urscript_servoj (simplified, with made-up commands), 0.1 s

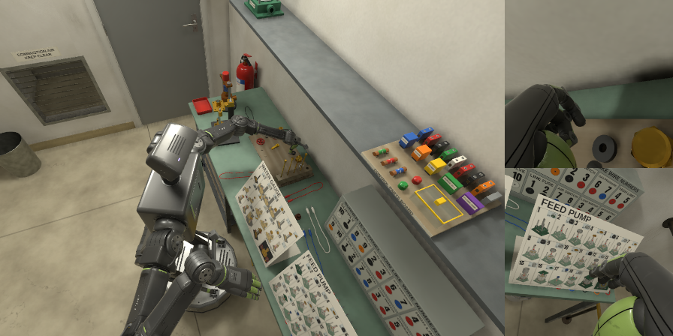R joints 27 93 18 137 -81 93 -132, 305 -314 1205, -1 0 -100, 100 1 -1, 96, tips 15 -12 123, 21 106 124, 4 106 125, -13 107 122, -28 104 102. L joints 63 56 -77 55 46 -59 75, 555 584 862, -2 1 -100, -49 -87 0, 26, tips 16 -18 107, 16 -75 107, 6 -44 74, -10 -40 66, -22 -39 60. Torso joints 471. Base. Camera 324 -530 2114, -1 60 -80, 100 7 4
right: servoj([0.4783, 1.6318, 0.3188, 2.3996, -1.4153, 1.6307, -2.2998])
right: rq_move(0)
right: set_thumb([0.015, -0.012, 0.123])
right: set_index([0.021, 0.106, 0.124])
right: set_middle([0.004, 0.106, 0.125])
right: set_ring([-0.013, 0.107, 0.122])
right: set_little([-0.028, 0.104, 0.102])
left: servoj([1.0961, 0.9780, -1.3442, 0.9653, 0.7943, -1.0371, 1.3046])
left: rq_move(186)
left: set_thumb([0.016, -0.018, 0.107])
left: set_index([0.016, -0.075, 0.107])
left: set_middle([0.006, -0.044, 0.074])
left: set_ring([-0.010, -0.040, 0.066])
left: set_little([-0.022, -0.039, 0.060])
set_torso([0.471])
set_base([0.000, 0.000, 0.0000])

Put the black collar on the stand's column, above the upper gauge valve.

right: servoj([0.4785, 1.6312, 0.3188, 2.3995, -1.4153, 1.6315, -2.2999])
left: servoj([1.0546, 0.9350, -1.3414, 0.8865, 0.7847, -0.9748, 1.3064])
left: set_thumb([0.016, -0.017, 0.107])
left: set_ring([-0.010, -0.040, 0.065])
left: set_little([-0.021, -0.039, 0.060])
set_base([0.000, 0.000, -0.0004])
